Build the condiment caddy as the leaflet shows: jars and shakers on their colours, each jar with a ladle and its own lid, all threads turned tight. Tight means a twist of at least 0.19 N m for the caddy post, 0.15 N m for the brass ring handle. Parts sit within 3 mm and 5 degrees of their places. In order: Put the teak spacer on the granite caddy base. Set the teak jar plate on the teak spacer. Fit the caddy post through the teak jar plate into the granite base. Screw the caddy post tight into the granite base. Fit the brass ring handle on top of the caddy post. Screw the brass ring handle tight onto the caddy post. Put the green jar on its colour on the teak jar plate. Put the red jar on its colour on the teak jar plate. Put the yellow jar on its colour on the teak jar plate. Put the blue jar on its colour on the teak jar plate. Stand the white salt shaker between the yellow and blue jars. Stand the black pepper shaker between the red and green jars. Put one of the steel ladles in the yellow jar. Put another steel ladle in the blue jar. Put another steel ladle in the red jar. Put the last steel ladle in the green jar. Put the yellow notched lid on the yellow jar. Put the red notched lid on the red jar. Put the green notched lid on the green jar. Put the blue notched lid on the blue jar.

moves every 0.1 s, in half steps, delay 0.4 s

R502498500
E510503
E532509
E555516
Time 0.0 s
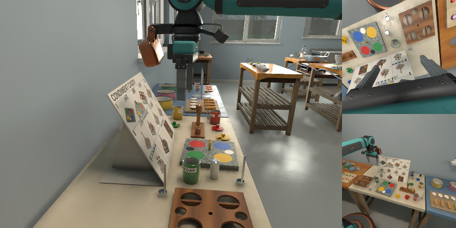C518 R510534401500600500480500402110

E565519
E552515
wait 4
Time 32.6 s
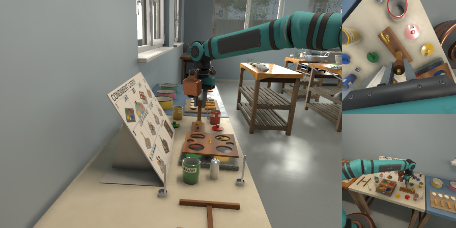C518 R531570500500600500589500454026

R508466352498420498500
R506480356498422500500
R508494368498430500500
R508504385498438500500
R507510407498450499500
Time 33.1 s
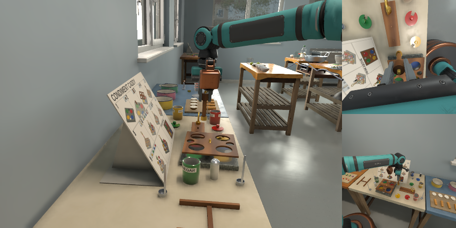C518 R533558475500600501600500505026

R507512426500460500500
R505512448500472500500
R505510465500482500500
R502506482500490500500
hold
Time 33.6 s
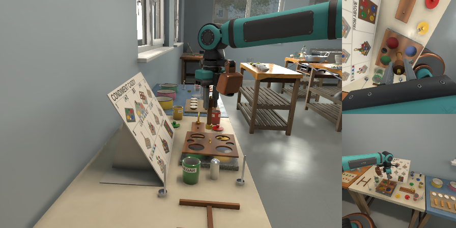C518 R535558450500600500586500550026

hold
hold
hold
R501500498
R502506497
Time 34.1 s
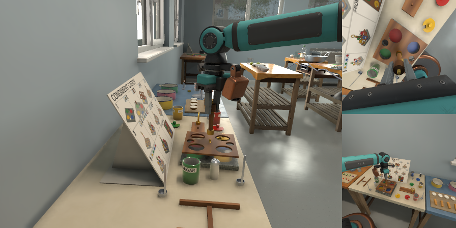C518 R535560444500600500580500560026

R502510497
R502512497502500501500
R502510497
R502510497
R501510498500508500500
R501510498500522500500
R503508500500534500500
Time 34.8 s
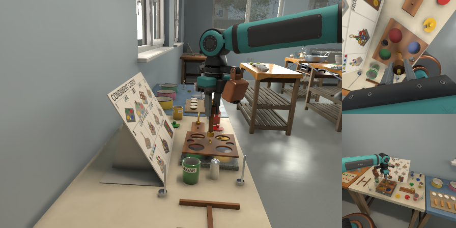C518 R535562444500600501580500560026

R503506499499540502500
R503504499499542502500
R501502498500544500500
R501502498500544500500
R501502498500544500500
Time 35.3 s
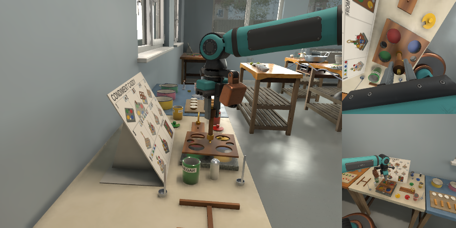C518 R535564444500600501587499549026

R501502498500534500500
R502502498500520500500
R502504498
R502504498
R500504498
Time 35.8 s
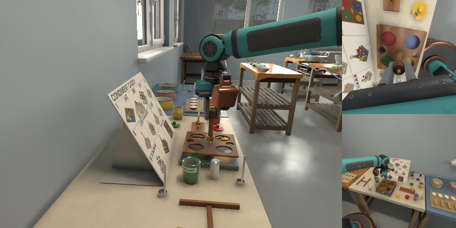C518 R535566444500600501598500518026

R502496498
hold
hold
hold
hold
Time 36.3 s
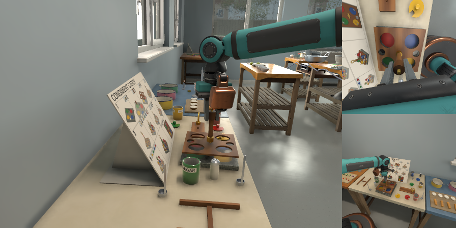C518 R535567444500600500599500512026

hold
R500496496502544500500
R500496496502588500500
R500498496502624500500
R502498498502632500500
R501498498502634499500
R501496497502630499500
R502496496502606499500
R503496497501578498500
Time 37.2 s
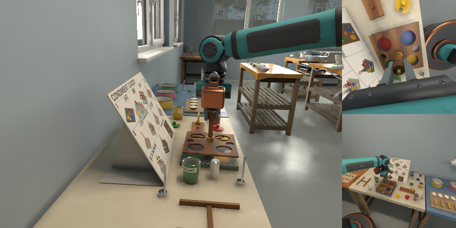C518 R535567444500600500596500473026

R502496497501554498500
R502496496501546498500
R501496496501544498500
R501496496501550498500
R503496497500574498500
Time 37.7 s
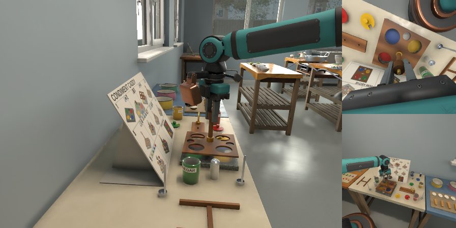C518 R535567444500600500543500410026

R503496496500598498500
R502496496500596498500
R502496496500576498500
R503496495500554498500
R502496495499546498500
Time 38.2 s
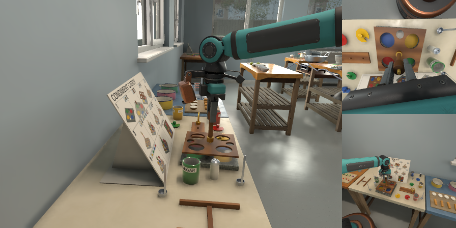C518 R535567444500600500513500401026

R502496495499544498500
R503496496499550498500
R502496496499574498500
R502498496499604498500
R502496496499624499500
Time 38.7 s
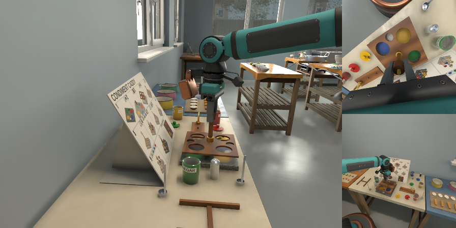C518 R535567444500600500453500412026

R502496494498632499500
R503496495498634499500
R502496494498634499500
R501496494498634500500
R502498496498630500500
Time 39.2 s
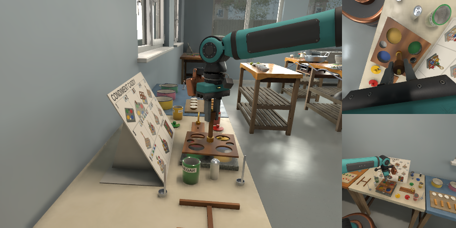C518 R535567444500600500412500453026

R501496496498606501500
R500496496498578501500
R501496494498554501500
R500496494499546501500
R501496496499544501500
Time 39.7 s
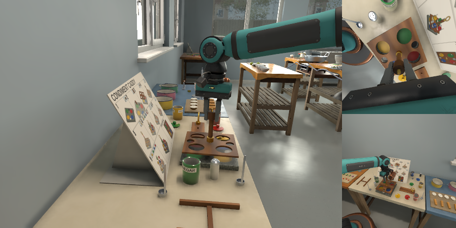C518 R535567444500600500408500539026

R501496496499550502500
R501496496499574502500
R500496496499604502500
R500496496499624502500
R499496496499626502500
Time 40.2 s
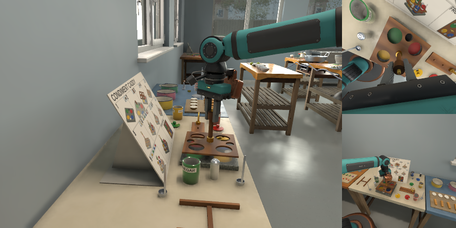C518 R535567444500600500443500582026

R500496496500590502500
R500496496500548502500
hold
hold
hold
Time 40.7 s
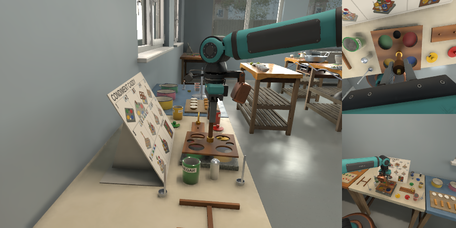C518 R535567444500600500512500599026

R501498497500500500500
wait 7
R501498497500492500510
R501498497501456502508
R501498497501412502500
R501496498501380502500
R500496498500366500500
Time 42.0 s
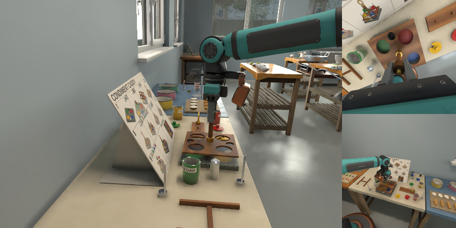C518 R535567444500600500532500595026

R500498498500364500500
R502498499500364500500
R503498499500364500500
R503496500500364500500
R502498499500364500500
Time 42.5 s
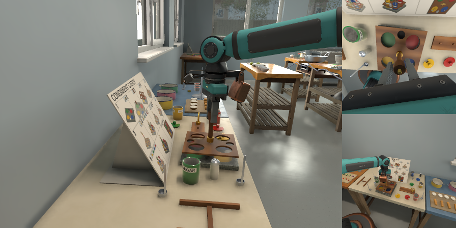C518 R535567444499600500472500596034

R502498499501364502500
R503498497501364502500
R504498498500364502500
R502498498500364500500
R502498501500364500500
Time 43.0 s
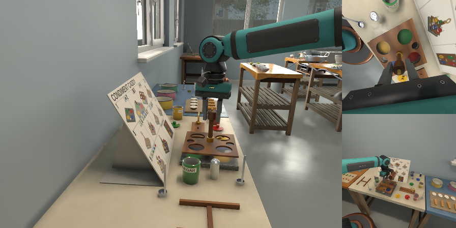C518 R535567444500600499404501527034

R500498500500364500500
R501496499500364500500
R502496499500364500500
R502496499500364500500
R502498500498364502500
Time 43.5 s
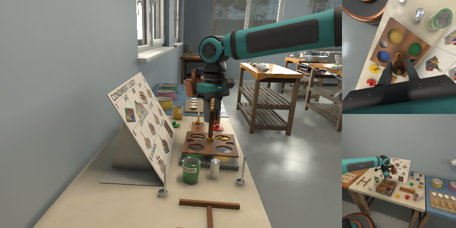C518 R535567444501600499426500432034

R502498498498364502500
R502498498500364500500
R501498498500364500500
R501498498500364500500
R501498499500364500500
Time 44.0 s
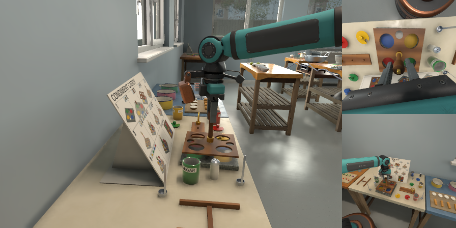C518 R535567444501600500519500402034

R502498499500366500500
R502498499500366500500
R500498500500364500500
R500498500500378500466
R500498498500454500500
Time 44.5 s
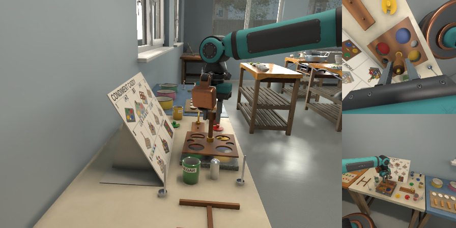C518 R535567444500600501593500464034

R501498498500542500500
R501498498500608500500
R503498499500632500500
R502498499500636500500
R502498498500636500500
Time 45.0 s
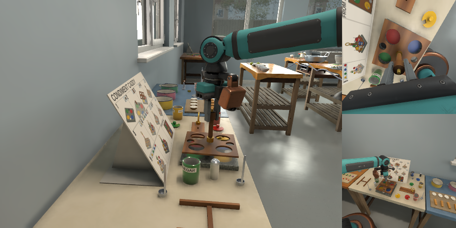C518 R535567444499600501587500549026

R502498498500636500500
R503498497500636500500
R503498498500636500500
R503498497500636500500
R502498497498636499500
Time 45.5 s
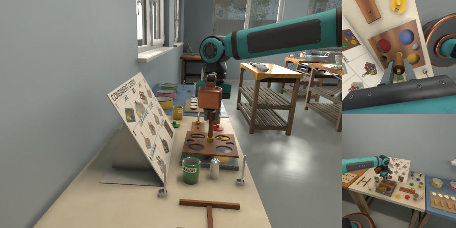C518 R535567444500600501593500463026

R503498497500636500500
R503498496500636500500
R502498496500636500500
R503498497500636500500
R503498497498636501500
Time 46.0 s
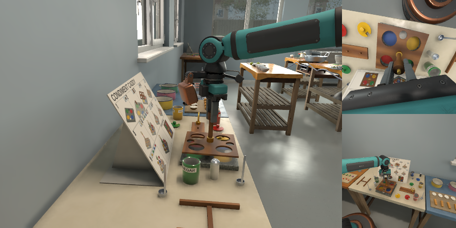C518 R535567444501600501518500402026

R502498496500636500500
R501498496500636500500
R502498497500636500500
R501498496500636500500
R502498496500636500500
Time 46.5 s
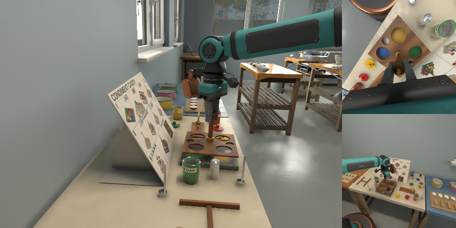C518 R535567444501600500426500433026

R502498496500636500500
R501498498500636500500
R501498497500636500500
R500498497500636500500
R500498497500636500500
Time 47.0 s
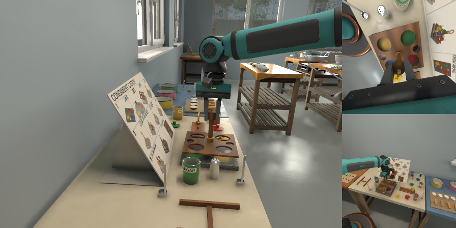C518 R535567444500600499404500527026

R501498498500636500500
R501498498500630500500
R500498498500592500500
hold
R501498498
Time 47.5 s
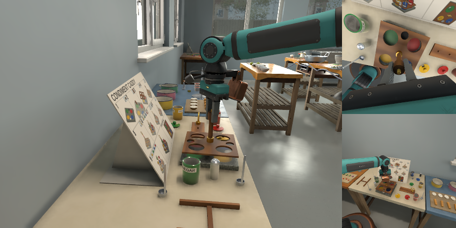C518 R535567444499600499472500596026

R501498497500502500500
hold
hold
R501498497500454500510
R501498497500408500508
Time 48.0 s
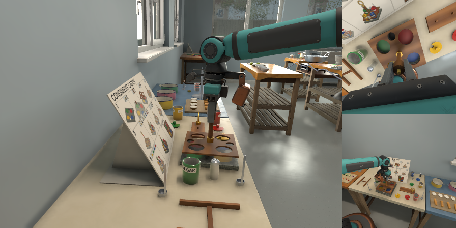C518 R535567444499600500532500595026

R501498498500372500500
R502498498500366500500
R502498498502364500500
R502498499502364501500
R503496499502364501500
R503496500500364500500
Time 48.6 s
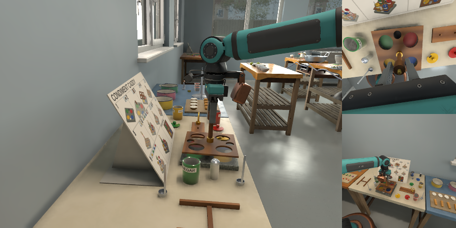C518 R535567444499600500502500600034

R502498499500364500500
R502498499500364500500
R501498498500364500500
R502498498500364500500
R502498498500364500500
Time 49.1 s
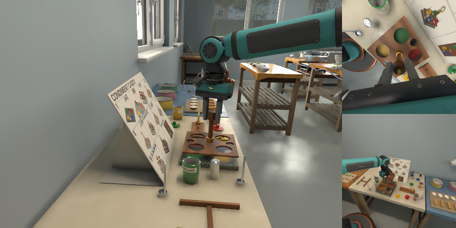C518 R535567444500600499411500546034

R503498499499364502500
R503496499499364502500
R503496500499364501500
R502498499500364500500
R502498499500364500500
